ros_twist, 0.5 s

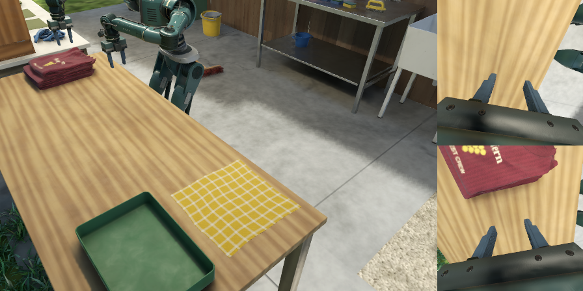R 551 -151 261, 2 -1 -100, -100 0 -2, 55. L 426 190 219, 0 1 -100, -100 -1 0, 55. Base. Camera 1048 1686 926, -51 -59 -62, -76 65 0

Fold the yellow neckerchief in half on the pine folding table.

right_twist: {linear: {x: 0.000, y: 0.000, z: 0.000}, angular: {x: 0.00, y: 0.00, z: 0.00}}
right_gripper: {position: 0.055}
left_twist: {linear: {x: 0.000, y: 0.000, z: 0.000}, angular: {x: 0.00, y: 0.00, z: 0.00}}
left_gripper: {position: 0.055}
cmd_vel: {linear: {x: 0.000, y: 0.156}, angular: {z: -0.002}}
